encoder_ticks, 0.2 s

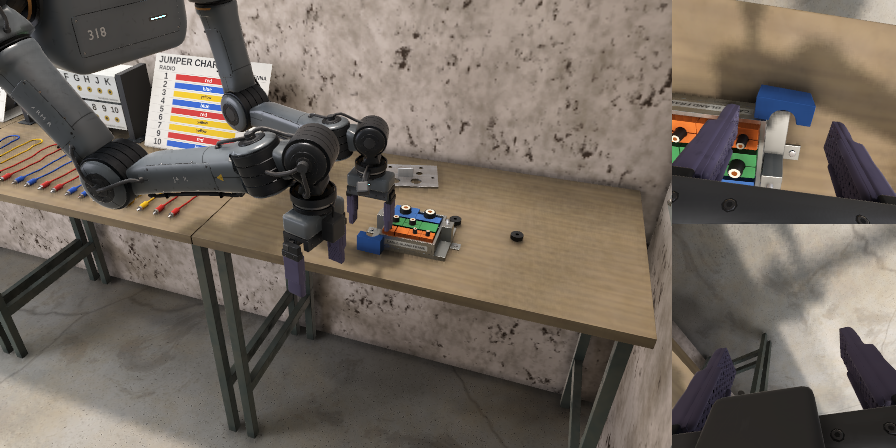R joints 29 -10 -12 78 -7 -109 23, 564 -81 219, 0 0 -100, 0 -100 0, 94. L joints 3 4 -6 94 33 -97 74, 441 270 83, 0 0 -100, -98 -20 0, 75. Torso joints 707. Base. Camera 1020 -637 775, -50 67 -55, 81 59 -3
2376,1937,1906,2938,1964,812,2305,94,2081,2088,1980,3112,2423,943,2894,75,707,0,0,2048

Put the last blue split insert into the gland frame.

2376,1937,1906,2938,1964,812,2305,94,2081,2083,1981,3103,2423,953,2893,75,707,0,0,2048
